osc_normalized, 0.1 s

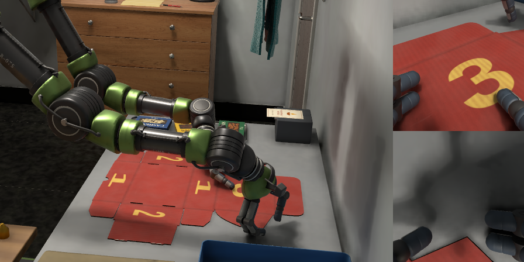R 807 -253 787, 28 -5 -96, -65 -75 -15, 47, tips 0 -33 129, 12 32 131, -12 32 130. L 729 -34 800, 76 -48 -44, -57 -82 -10, 79, tips 0 48 146, 12 -47 147, -12 -47 147. Camera 769 -1384 1486, -11 92 -38, 99 14 3

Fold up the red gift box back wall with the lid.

[-0.004, 0.026, 0.000, 0.000, 0.000, 0.000, 0.23, 0.000, 0.000, 0.000, 0.000, 0.000, 0.000, 0.000, 0.006, 0.005, 0.000, 0.000, -0.003, 0.000, 0.000, 0.000, -0.28, 0.000, 0.000, 0.000, 0.000, 0.000, 0.000, 0.000, 0.000, 0.000]
